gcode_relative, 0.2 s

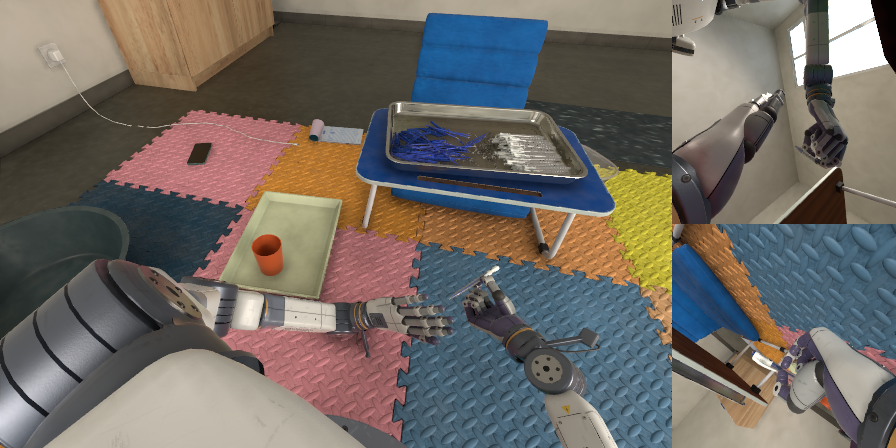R 604 89 170, 43 84 33, 28 23 -93, 0, tips 19 36 106, 19 54 108, 6 45 62, -10 43 56, -22 42 51. L 498 128 148, 88 -43 21, 45 58 -68, 30, tips 55 -104 74, 27 -144 97, 4 -154 102, -18 -145 97, -40 -123 85. Base. Head 42 46. Camera 108 52 735, 52 47 -72, 67 -74 0

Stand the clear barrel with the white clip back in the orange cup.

T2 G91 G1 X0.0 Y0.3 Z6.6 A0.0 B0.0 C0.0 S30.2
M100 (base) 0.2 -0.2 -0.1
